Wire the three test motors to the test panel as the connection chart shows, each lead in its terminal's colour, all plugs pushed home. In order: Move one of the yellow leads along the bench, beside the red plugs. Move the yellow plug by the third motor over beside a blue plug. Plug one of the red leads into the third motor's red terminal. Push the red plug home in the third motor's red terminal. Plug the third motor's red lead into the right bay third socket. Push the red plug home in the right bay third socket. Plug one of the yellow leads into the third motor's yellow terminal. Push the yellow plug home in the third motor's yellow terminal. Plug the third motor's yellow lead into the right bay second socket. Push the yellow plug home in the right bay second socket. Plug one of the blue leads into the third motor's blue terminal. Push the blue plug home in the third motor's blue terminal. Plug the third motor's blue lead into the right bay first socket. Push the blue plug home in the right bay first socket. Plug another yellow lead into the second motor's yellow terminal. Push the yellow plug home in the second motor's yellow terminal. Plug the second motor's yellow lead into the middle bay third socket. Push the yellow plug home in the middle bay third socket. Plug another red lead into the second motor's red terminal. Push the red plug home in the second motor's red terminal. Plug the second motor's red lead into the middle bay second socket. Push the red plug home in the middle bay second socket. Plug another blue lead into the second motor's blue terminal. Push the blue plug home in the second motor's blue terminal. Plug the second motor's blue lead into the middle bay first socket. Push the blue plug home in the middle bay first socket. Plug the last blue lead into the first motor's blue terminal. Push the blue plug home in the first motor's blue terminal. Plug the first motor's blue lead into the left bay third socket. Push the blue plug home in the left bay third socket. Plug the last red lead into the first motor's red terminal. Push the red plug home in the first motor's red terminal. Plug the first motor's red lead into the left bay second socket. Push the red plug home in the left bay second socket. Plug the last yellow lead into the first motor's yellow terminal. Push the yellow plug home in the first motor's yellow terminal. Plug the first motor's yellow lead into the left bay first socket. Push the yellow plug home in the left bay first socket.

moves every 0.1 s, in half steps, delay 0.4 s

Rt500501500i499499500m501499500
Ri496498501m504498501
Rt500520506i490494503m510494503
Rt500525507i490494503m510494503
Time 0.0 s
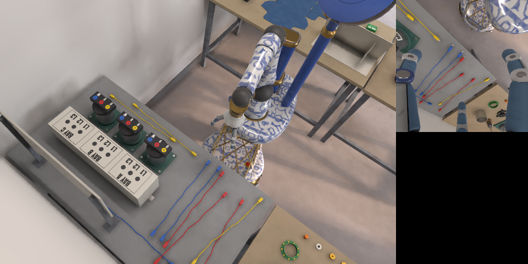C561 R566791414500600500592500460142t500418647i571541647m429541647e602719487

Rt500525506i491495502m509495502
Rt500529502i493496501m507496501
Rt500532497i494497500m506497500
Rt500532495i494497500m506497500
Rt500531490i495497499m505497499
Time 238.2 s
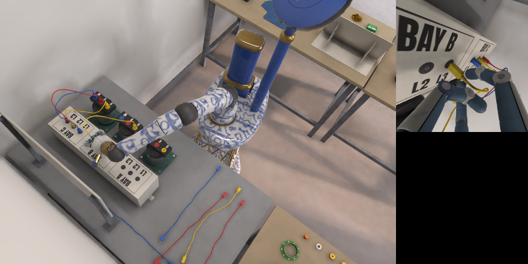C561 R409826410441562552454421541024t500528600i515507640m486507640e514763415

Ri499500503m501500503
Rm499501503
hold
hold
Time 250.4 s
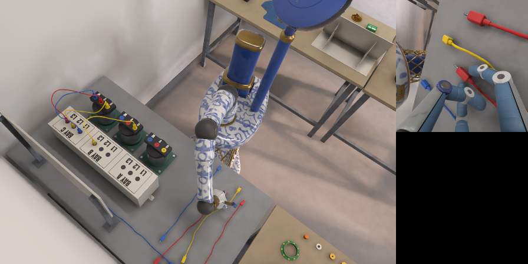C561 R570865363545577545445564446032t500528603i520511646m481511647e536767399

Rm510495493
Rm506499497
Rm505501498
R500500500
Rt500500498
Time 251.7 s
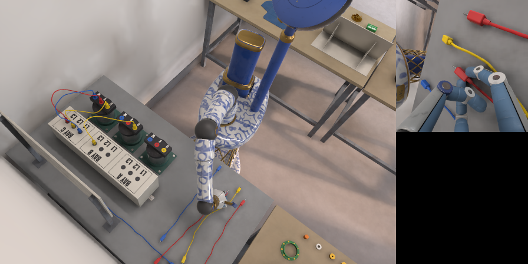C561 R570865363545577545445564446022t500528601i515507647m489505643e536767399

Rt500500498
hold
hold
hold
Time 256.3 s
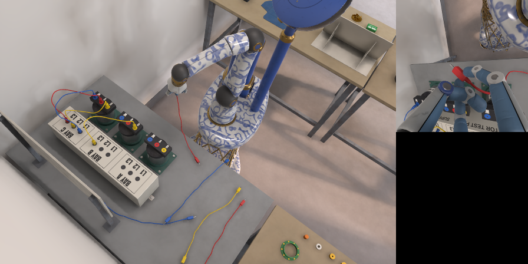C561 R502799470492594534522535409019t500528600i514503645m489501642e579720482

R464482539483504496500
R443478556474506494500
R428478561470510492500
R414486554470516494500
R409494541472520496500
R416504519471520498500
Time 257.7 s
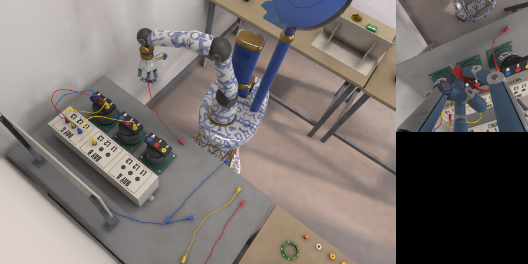C561 R466798479500598481500481402019t500528600i514503645m489501642e541722466

R477530444462510504500
R477532442462508504500
R477532444462508504500
R477532442464508504500
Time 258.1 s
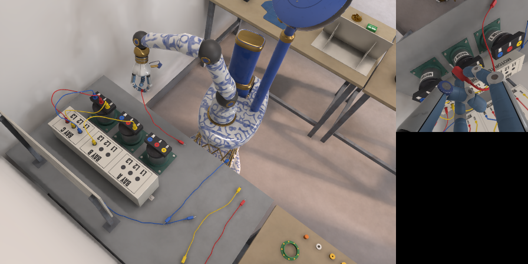C561 R460803470498591459494459409019t500528601i514503645m489501642e534724465

R477532442464508506500
R472530441468506505500
R468528441474504504500
R470522447484502502500
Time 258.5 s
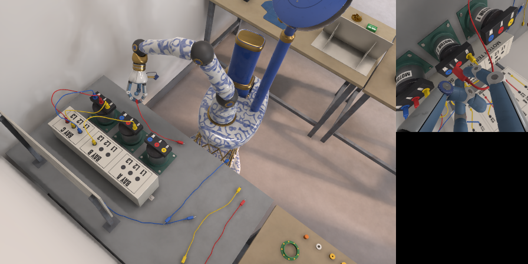C561 R454810457491575434490434426019t500528600i514503645m489501642e525728466

R476516458490502500500
R486508474494502501500
hold
R502500498
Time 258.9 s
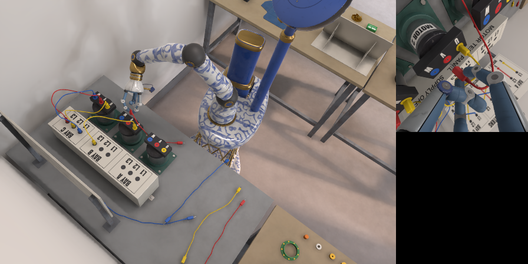C561 R448815446487562422490421439019t500528600i514503645m489501642e518732466

hold
hold
hold
hold
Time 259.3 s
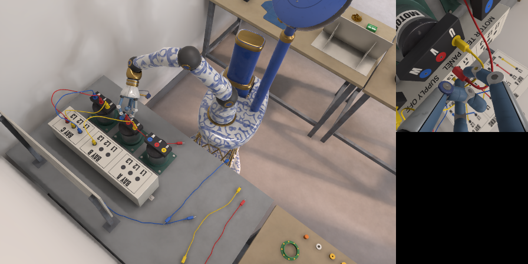C561 R445817441486558420490418443019t500528600i514503645m489501642e515735465

R501512504497500497500
R500524510497500495500
R498526509
R499520504500500498500
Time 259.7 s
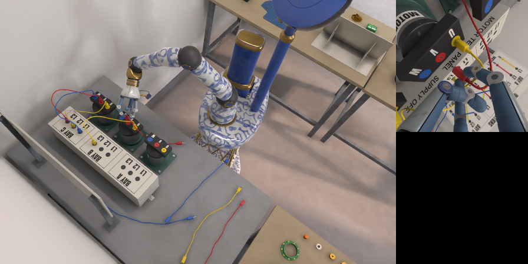C561 R445817440486558420490418443019t500528600i514503645m489501642e515734465

R502518500
R500516500
R500516500
R500516500
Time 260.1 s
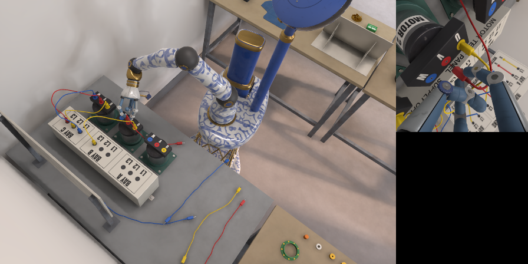C561 R445821442487557419488418444019t500528601i514503645m489501642e512737466

hold
R500504500
hold
hold
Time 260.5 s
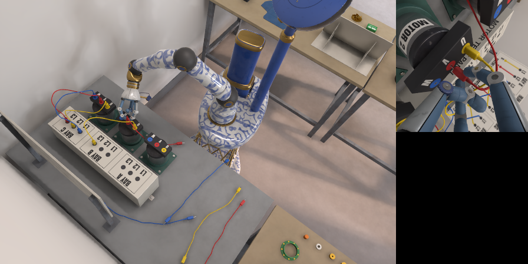C561 R445824442487557419488418445020t500528600i514505645m489503642e510739466

hold
Rt500500502i504503500m496503499
Rt500500499i507504499m493504499
Rm493504499
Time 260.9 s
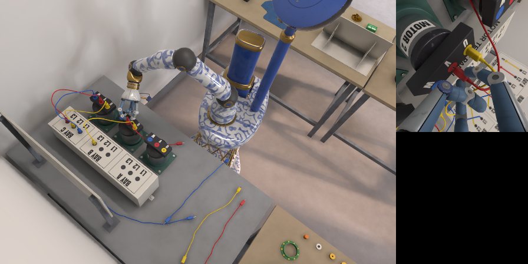C561 R445825442487557419488418445020t500528600i514505645m489503642e510739466

Ri508504499m493504498
R500498500i503503501m493505503
Ri500502502m496504504
Rt500500501m501502503
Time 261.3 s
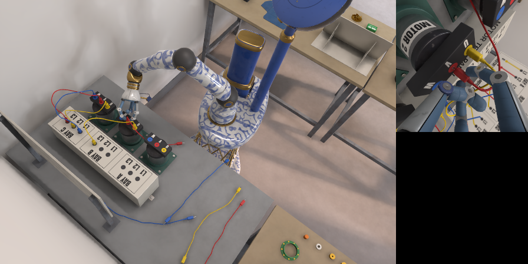C561 R445825442487557419488418444026t500528601i518507645m486506641e510739466

Rt500500502i498501501m502501503
Rt500500502m501500502
Rt500500502m500500502
Ri499500500m500500501
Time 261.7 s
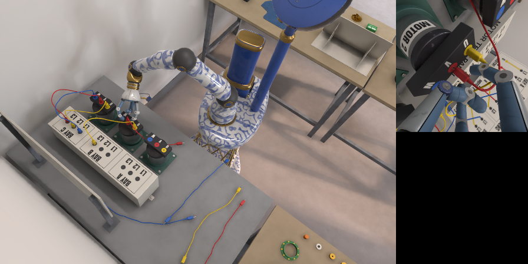C561 R445825442487557419488418444035t500528599i522511646m478511644e510739466

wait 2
R500496500504500501500
R500490500510500500500
R500488498515500501500
R500488498516500500500
R500488498514500499500
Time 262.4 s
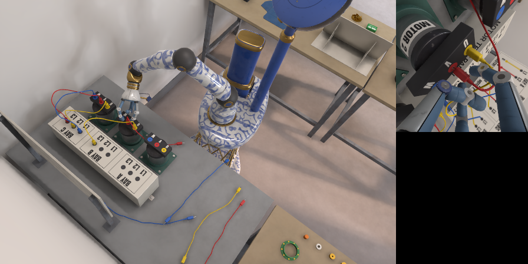C561 R445825442487557419488418444033t500528602i520511646m480511646e511738466

R500490500510500500500
R500494500506500501500
hold
hold
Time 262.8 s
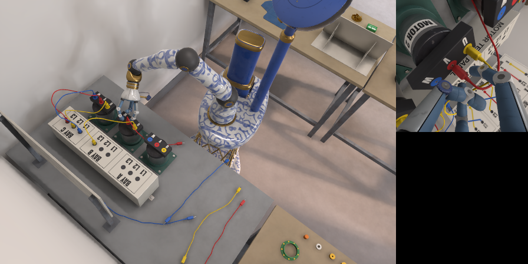C561 R445823442487564424488423437033t500528602i520511646m480511646e514736464

Ri493496501m507496501
Ri485491493m515492493
Rm515492492
Ri485492491m515492491
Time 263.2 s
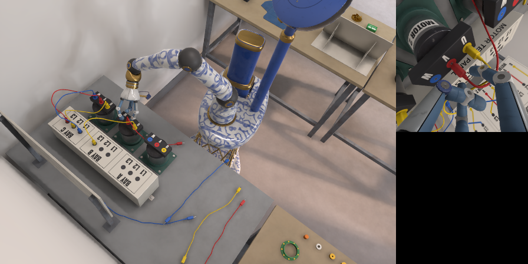C561 R445822442487568428488427433033t500528602i520511646m480511646e516734463

Ri486493490m514493490
hold
hold
Rt500500498i486496491
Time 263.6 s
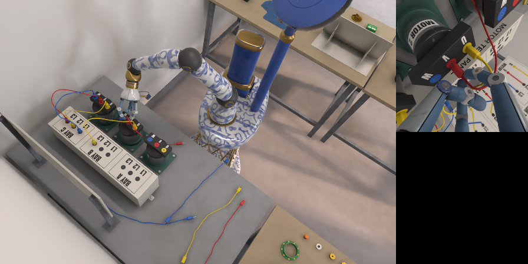C561 R445822442487568428488427433017t500528602i510505643m490505642e516734463

Rt500500497
hold
hold
hold
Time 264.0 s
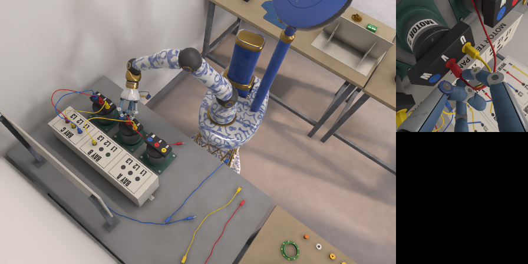C561 R445822442487568428488426433016t500528602i510503642m491503642e516734463

R500508498
R499514494
R499524496
R500530500
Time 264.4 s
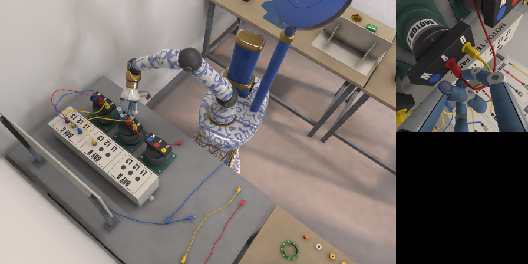C561 R445822442487568427488426433016t500528599i510503642m491503642e516734463

R500530502t500500503
R498528498t500499500
R500526498
R502524500
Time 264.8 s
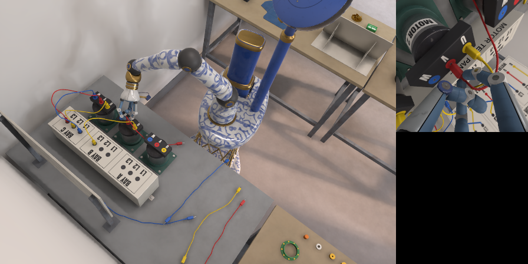C561 R444823441487567427488426434018t500528599i510506642m490505642e515735463

R502514498
R501502494
R498494492
R497492495
